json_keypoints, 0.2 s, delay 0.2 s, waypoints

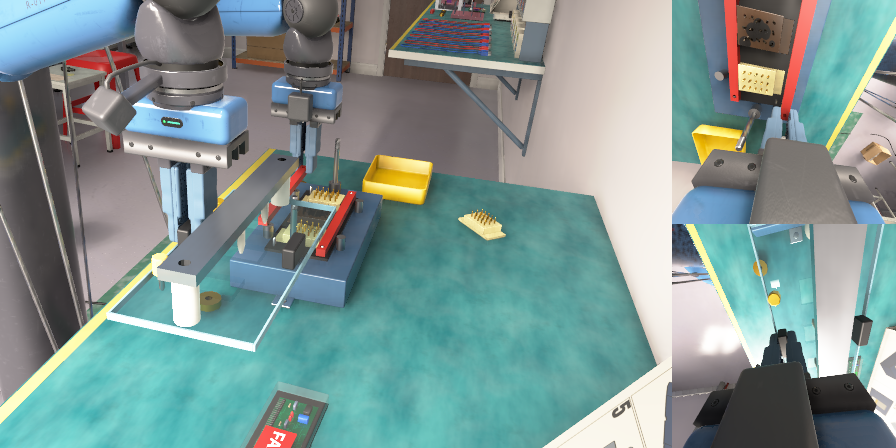R 322 -249 162, 0 0 -100, 100 3 0, 11. L 314 124 92, 0 0 -100, -100 -3 0, 11. Base. Camera 565 -693 425, -21 87 -45, 96 26 6
{"right": {"points": [321.7, -248.9, 282.3, 305.8, -249.8, 162.3, 337.2, -248.9, 162.3]}, "left": {"points": [313.7, 124.1, 211.7, 298.7, 123.5, 91.7, 329.5, 124.5, 91.8]}, "base": [0.0, 0.0, 0.000]}

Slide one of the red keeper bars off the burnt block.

{"right": {"points": [320.4, -248.7, 284.0, 311.1, -249.3, 163.9, 331.1, -248.8, 164.0]}, "left": {"points": [293.0, 123.6, 182.3, 283.4, 123.0, 62.3, 303.4, 123.6, 62.4]}, "base": [0.4, -0.3, 0.000]}
